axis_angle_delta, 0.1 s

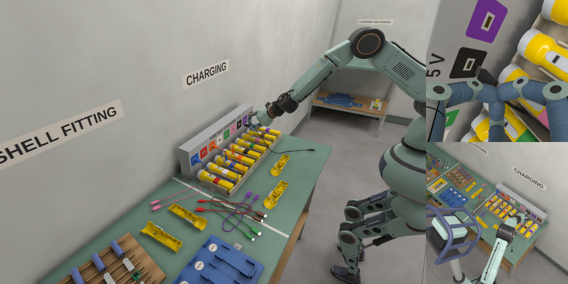R 670 169 104, 72 -3 -69, -69 5 -72, 0, tips 0 -6 132, 8 4 133, -7 4 133. Base. Camera 192 1131 679, 51 -67 -53, -81 -59 -4

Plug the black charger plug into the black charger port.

position: 0.9 0.1 0.2; rotation: 0.66 -0.75 0.00 1.0; thumb: 0.0 0.6 -0.4; index: -1.1 -0.6 -0.9; middle: 1.1 -0.6 -0.8
base: 0.0 0.0 0.0
